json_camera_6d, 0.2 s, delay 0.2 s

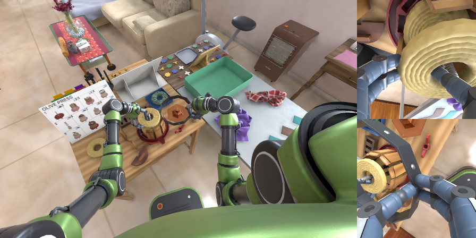R 69 -28 779, -31 28 91, 85 52 13, 0, tips 0 -7 145, 12 7 146, -12 7 146. L -217 20 911, 30 57 76, 50 -77 39, 37, tips 0 27 144, 12 -26 146, -12 -28 146. Base. Camera 1757, 0 -51 -86
{"right": {"position": [0.069, -0.028, 0.779], "rotation": [0.433, -0.809, 0.398, 0.847, 0.516, 0.127], "gripper": 0.000, "thumb": [0.000, -0.007, 0.145], "index": [0.012, 0.007, 0.146], "middle": [-0.012, 0.007, 0.146]}, "left": {"position": [-0.217, 0.020, 0.911], "rotation": [-0.811, -0.265, 0.521, 0.501, -0.774, 0.386], "gripper": 0.037, "thumb": [0.000, 0.027, 0.144], "index": [0.012, -0.026, 0.146], "middle": [-0.012, -0.028, 0.146]}, "base": [0.000, 0.000, 0.000]}

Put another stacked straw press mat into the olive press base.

{"right": {"position": [0.069, -0.028, 0.778], "rotation": [0.434, -0.809, 0.398, 0.844, 0.519, 0.136], "gripper": 0.000, "thumb": [0.000, 0.016, 0.131], "index": [0.012, -0.010, 0.137], "middle": [-0.012, -0.010, 0.137]}, "left": {"position": [-0.216, 0.051, 0.965], "rotation": [-0.812, -0.267, 0.519, 0.500, -0.777, 0.382], "gripper": 0.022, "thumb": [0.000, 0.003, 0.135], "index": [0.012, -0.007, 0.140], "middle": [-0.012, -0.007, 0.139]}, "base": [0.000, 0.000, 0.000]}
